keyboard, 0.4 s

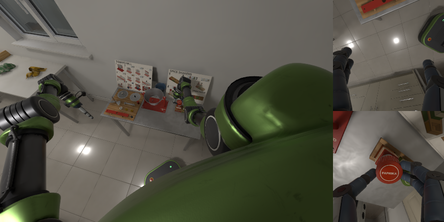R 122 869 610, 18 98 2, 88 -17 45, 41, tips 0 -29 145, 12 29 147, -12 29 146. L -562 662 389, -2 100 3, 78 3 -63, 126, tips 0 75 145, 12 -74 147, -12 -74 147. Base. Camera 1802, 0 86 51, 100 0 0

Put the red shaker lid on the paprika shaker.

R> d3 f2 k1 j4 x15
